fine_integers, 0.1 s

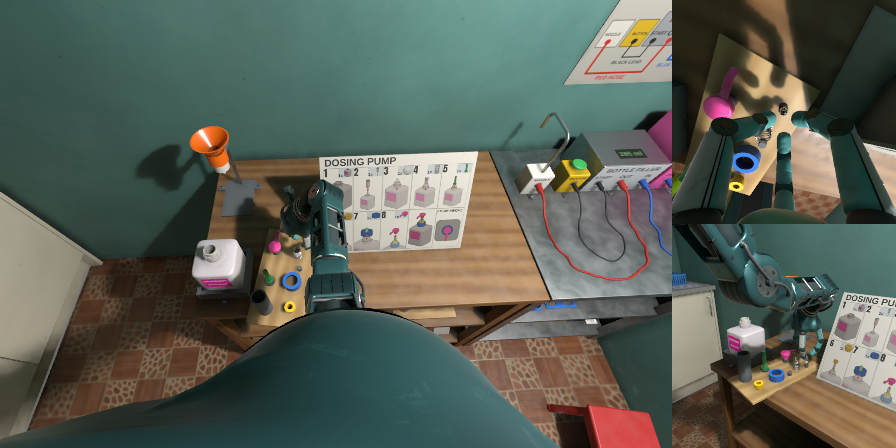R 539 170 68, 7 2 -100, 1 -100 -2, 22, tips 0 -20 152, 17 10 152, -17 10 152. Base. Head 8 58. Camera 99 10 878, 52 7 -85, 14 -99 0
53885,17027,6805,-31163,-219,-1029,2209,0,-1962,15236,1660,958,15214,-1667,962,15242,0,0,0,1413,10135

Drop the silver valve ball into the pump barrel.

54196,17154,5892,-31430,-361,-121,2290,0,-1970,15285,1676,952,15210,-1708,955,15254,0,0,0,1417,10128
